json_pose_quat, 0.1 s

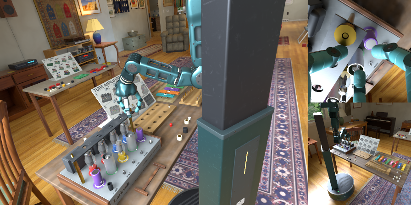R 273 218 213, 0 0 -100, -87 -50 0, 39, tips 0 -27 152, 24 14 152, -24 14 152. Base. Camera -458 447 627, 80 -39 -45, -49 -86 -12
{"arm": {"position": [0.273, 0.218, 0.213], "rotation": [0.000, 0.865, -0.502, -0.001], "gripper": 0.039, "thumb": [0.000, -0.027, 0.152], "index": [0.024, 0.014, 0.152], "middle": [-0.024, 0.014, 0.152]}, "base": [0.000, 0.000, 0.000]}

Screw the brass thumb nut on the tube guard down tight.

{"arm": {"position": [0.297, 0.223, 0.213], "thumb": [0.000, -0.028, 0.152], "middle": [-0.025, 0.014, 0.153]}}
